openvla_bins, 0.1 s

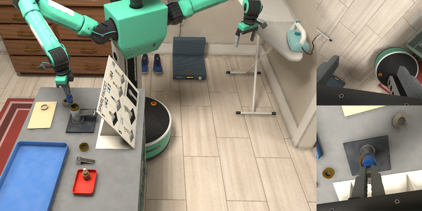R -445 -68 1455, -1 70 71, -1 -71 70, 8. L 489 -362 1683, -1 71 70, -87 35 -36, 110. Base. Camera 1187, 1 -71 -70

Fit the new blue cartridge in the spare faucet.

132 131 128 128 129 128 0 128 128 128 128 128 128 255 128 128 128
